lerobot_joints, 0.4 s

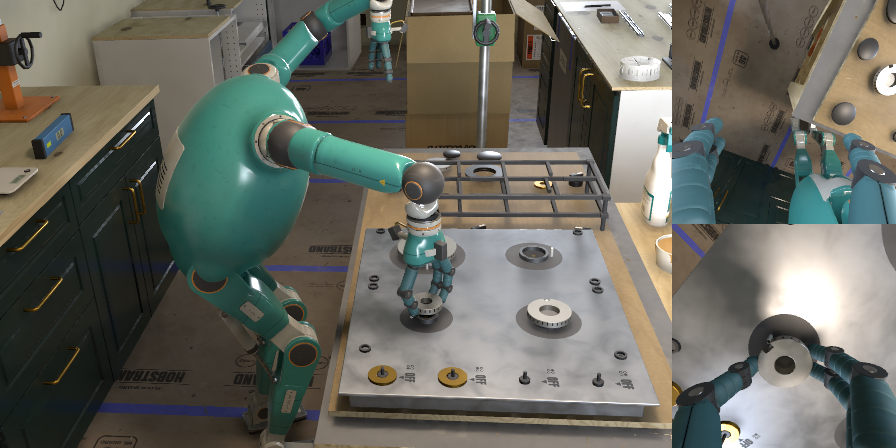R joints 95 130 -94 62 119 -85 -79, 215 -775 96, 2 -1 -100, 86 50 1, 49, tips 0 -33 145, 12 32 146, -12 33 146. L joints 120 78 -54 104 -66 115 -29, 446 242 231, 0 1 -100, 0 -100 -1, 126, tips 0 75 145, 12 -74 147, -12 -74 147. Torso joints 387. Base. Camera -194 -1904 868, 19 87 -45, 97 -24 -5
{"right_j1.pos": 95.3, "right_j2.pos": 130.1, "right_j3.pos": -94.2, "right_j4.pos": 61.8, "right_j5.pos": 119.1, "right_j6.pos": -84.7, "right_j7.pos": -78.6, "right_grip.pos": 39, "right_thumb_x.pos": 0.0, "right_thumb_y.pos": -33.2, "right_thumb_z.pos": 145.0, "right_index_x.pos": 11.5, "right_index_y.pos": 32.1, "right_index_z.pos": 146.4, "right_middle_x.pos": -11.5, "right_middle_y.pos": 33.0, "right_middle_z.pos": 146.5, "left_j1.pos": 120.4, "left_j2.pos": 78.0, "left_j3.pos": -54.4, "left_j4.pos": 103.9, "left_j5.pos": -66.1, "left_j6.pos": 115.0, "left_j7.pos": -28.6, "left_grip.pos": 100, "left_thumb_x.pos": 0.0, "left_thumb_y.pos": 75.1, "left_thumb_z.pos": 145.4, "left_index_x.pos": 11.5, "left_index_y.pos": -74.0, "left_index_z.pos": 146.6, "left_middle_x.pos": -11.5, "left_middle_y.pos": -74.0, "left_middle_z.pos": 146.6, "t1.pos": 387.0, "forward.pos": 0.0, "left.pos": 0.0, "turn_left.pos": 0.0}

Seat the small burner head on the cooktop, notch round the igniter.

{"right_j1.pos": 95.9, "right_j2.pos": 130.1, "right_j3.pos": -97.3, "right_j4.pos": 63.0, "right_j5.pos": 120.4, "right_j6.pos": -82.0, "right_j7.pos": -78.8, "right_grip.pos": 27, "right_thumb_x.pos": 0.0, "right_thumb_y.pos": -11.5, "right_thumb_z.pos": 138.7, "right_index_x.pos": 11.5, "right_index_y.pos": 14.1, "right_index_z.pos": 142.4, "right_middle_x.pos": -11.5, "right_middle_y.pos": 15.0, "right_middle_z.pos": 142.5, "left_j1.pos": 120.4, "left_j2.pos": 78.0, "left_j3.pos": -54.4, "left_j4.pos": 103.9, "left_j5.pos": -66.1, "left_j6.pos": 115.0, "left_j7.pos": -28.6, "left_grip.pos": 100, "left_thumb_x.pos": 0.0, "left_thumb_y.pos": 75.1, "left_thumb_z.pos": 145.4, "left_index_x.pos": 11.5, "left_index_y.pos": -74.0, "left_index_z.pos": 146.6, "left_middle_x.pos": -11.5, "left_middle_y.pos": -74.0, "left_middle_z.pos": 146.6, "t1.pos": 387.0, "forward.pos": 0.1, "left.pos": 0.0, "turn_left.pos": 0.0}
